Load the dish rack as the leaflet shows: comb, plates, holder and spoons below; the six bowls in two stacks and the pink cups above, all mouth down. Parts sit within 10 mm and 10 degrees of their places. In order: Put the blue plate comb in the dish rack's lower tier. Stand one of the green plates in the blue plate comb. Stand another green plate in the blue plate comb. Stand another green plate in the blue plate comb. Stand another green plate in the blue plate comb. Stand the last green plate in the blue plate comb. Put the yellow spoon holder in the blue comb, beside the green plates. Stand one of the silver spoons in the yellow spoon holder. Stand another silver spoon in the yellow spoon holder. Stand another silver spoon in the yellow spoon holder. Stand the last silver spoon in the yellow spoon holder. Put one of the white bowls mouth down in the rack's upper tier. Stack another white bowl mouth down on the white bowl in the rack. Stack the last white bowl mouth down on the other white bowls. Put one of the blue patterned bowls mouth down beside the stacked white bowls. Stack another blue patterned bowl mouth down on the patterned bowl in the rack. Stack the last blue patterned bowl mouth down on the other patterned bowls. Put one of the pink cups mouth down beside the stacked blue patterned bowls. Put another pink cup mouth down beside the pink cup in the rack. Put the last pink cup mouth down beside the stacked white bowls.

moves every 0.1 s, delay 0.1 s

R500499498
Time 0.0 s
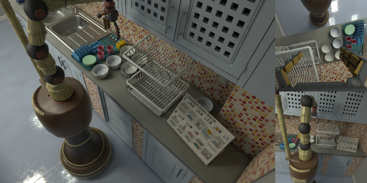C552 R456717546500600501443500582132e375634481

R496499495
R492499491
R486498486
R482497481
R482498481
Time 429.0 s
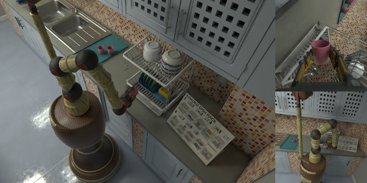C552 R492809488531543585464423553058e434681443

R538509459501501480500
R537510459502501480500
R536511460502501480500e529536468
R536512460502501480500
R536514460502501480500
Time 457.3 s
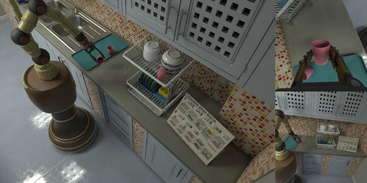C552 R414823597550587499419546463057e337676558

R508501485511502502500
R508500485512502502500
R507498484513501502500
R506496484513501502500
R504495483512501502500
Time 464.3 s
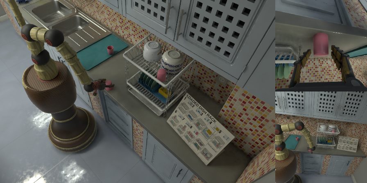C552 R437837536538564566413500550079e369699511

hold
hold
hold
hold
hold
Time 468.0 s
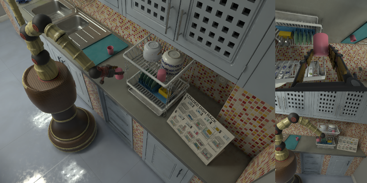C552 R465773514545562564418501557055e357675515

R516450479498502500500
R518449481497502500500
R521449483497502500500
R524450487498502500500
R530453491499503499500
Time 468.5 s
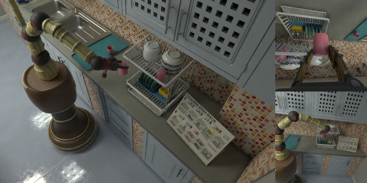C552 R475747503546566560419503559055e357671513

R535458497499503499500
R541467505500504499500
R546476511501505499500
R548491516502505499500
R548504517502505499500
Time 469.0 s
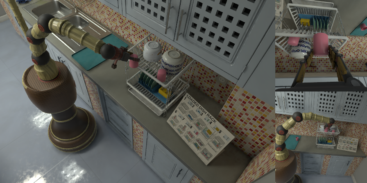C552 R495728503549567556423503564055e368674511

R545518514503506499500
R540526510503506499500
R530528505502505499500
R520524502501504499500
R509513501
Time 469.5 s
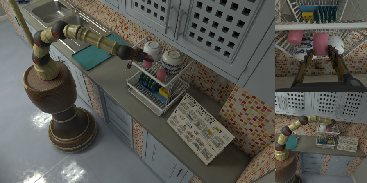C552 R518737509553565555429500570055e384685510

hold
hold
hold
R499505501
R499511501
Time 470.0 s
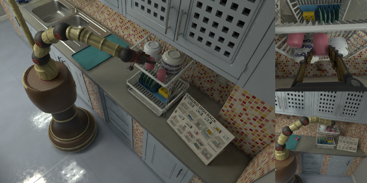C552 R521741509555564554430500572055e386687510

R499517502
R498518503
R497517503
R497513502500500500519
R498506501
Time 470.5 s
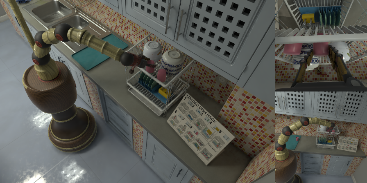C552 R521750510555564554430500571055e387688510

hold
hold
hold
hold
hold
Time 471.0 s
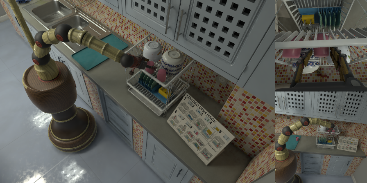C552 R521752510555564554430500571073e387689510

hold
hold
R495492497
R491485493
R485475488
R480469484500500500514
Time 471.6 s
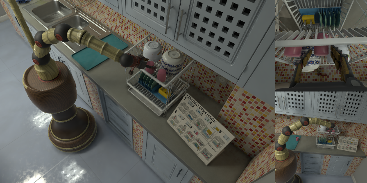C552 R520750508555564554430500571074e386688510

R476465484501501500500
R474465488503501500500
R473473503508503500500
R473483520513505500500
R473490531517506500500
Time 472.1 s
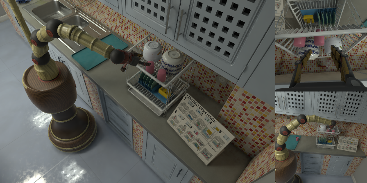C552 R508734502556561556432496573078e375679509

R473490535518506500500
R473492534518506500500
R473493533518506500500
R474494533518506500500
R475494534518505500500
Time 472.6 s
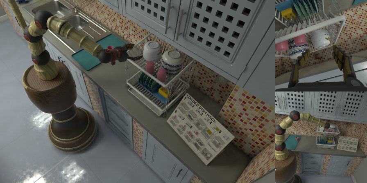C552 R496731517563543564440475576088e360671517

R476495534518505499500
R477497533518506499500
R478499533518506500500
R478500532518505500500
R479501532518505499500
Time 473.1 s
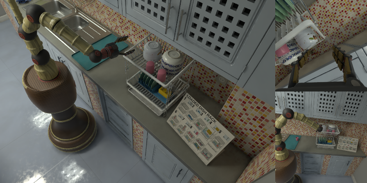C552 R483729536572518567450448569088e348667525

R480503531518506499500
R481505531518506500500
R482506531518505500500
R483508531518505499500
R484510530518506499500
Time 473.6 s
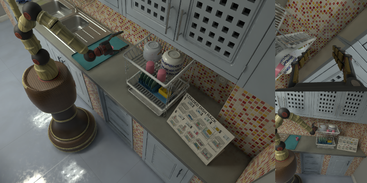C552 R473732553579496561456427553088e341667532

R484512530518506500500
R484512529518506500500
R484514529518506499500
R485516528517506499500
R486518528517506499500
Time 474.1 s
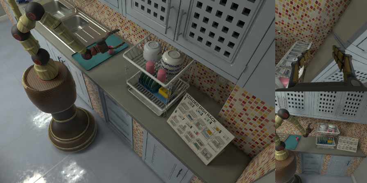C552 R465739568586478547461413531088e343671538

R486519527518506499500
R486520527518506499500
R485520527518506500500
R485522527518506500500
R485522527518506499500
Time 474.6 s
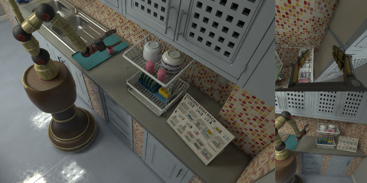C552 R458750583590465527463407505088e352680551

R485523527518506499500
R485523527518506499500
R485524526518507499500
R485524525518507500500
R485524526518506500500
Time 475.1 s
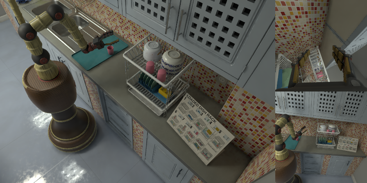C552 R450763599591459504461411479088e358694573

R484525526518506500500
R484525526517506500500
R484525526517507500500
R485525526518507500500
R485525527518506500500
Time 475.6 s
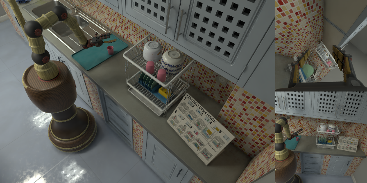C552 R442777614590461480456422456088e355709593

R485524527518506500500
R484524526518506500500
R484525526518506500500
R484525527518506500500
R485524527518506500500
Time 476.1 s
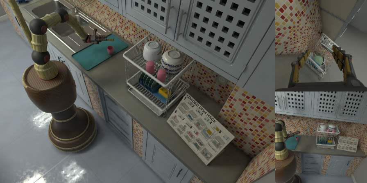C552 R434792629586471457449440438088e350723608

R485524527518506500500
R485524527518506500500
R485524527518505500500
R486524527518505500500
R486524527518506500500
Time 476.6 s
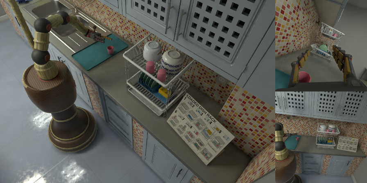C552 R426806644580488441441463428088e346735620

R486523527518506500500
R486524527518506500500
R486523527518506500500
R486523527518505500500
R488518522515504500500
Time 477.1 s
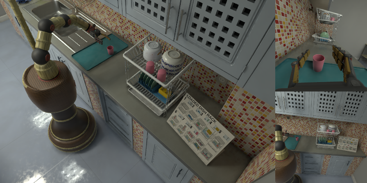C552 R418820660572509431432488428088e344748629

R491513515511503500500
R495506507507502500500
hold
R500498498
hold
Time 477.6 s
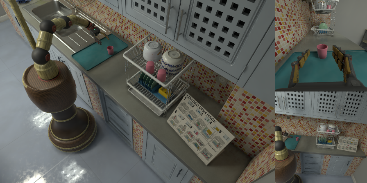C552 R414826668568521430428500431088e343753632

hold
hold
R499498498
R500498496
hold
hold
